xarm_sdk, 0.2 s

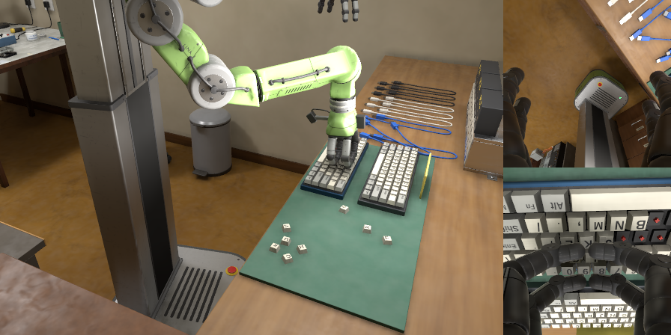R 483 -10 840, 13 -3 -99, 24 97 0, 2, tips 18 -9 131, 18 9 131, -18 9 131, -18 -9 131. L 425 476 1115, 0 0 -100, 56 -83 0, 126, tips 18 74 147, 18 -74 147, -18 -74 147, -18 74 147. Base. Camera 429 -938 1378, -17 84 -52, 98 20 0
right.set_servo_cartesian([483.2, -9.9, 840.4, -179.9, 7.8, 166.2])
right.set_gripper_position(16)
right.move_thumb(18.4, -9.1, 130.6)
right.move_index(18.4, 9.3, 130.7)
right.move_middle(-18.4, 9.0, 130.7)
right.move_ring(-18.4, -9.0, 130.5)
left.set_servo_cartesian([425.0, 476.2, 1114.7, 179.9, -0.1, 34.4])
left.set_gripper_position(850)
left.move_thumb(18.4, 74.0, 146.6)
left.move_index(18.4, -74.1, 146.5)
left.move_middle(-18.4, -74.1, 146.5)
left.move_ring(-18.4, 74.1, 146.5)
base.move(0.0, 0.0, 0.0)

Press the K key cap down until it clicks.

right.set_servo_cartesian([483.6, -9.9, 846.1, -180.1, 8.2, 166.2])
right.set_gripper_position(19)
right.move_thumb(18.4, -9.3, 130.9)
right.move_index(18.4, 9.6, 131.0)
right.move_middle(-18.4, 9.3, 130.8)
right.move_ring(-18.4, -9.3, 130.7)
left.set_servo_cartesian([425.0, 476.4, 1115.3, 179.9, -0.1, 34.4])
base.move(-0.1, 0.1, 0.0)
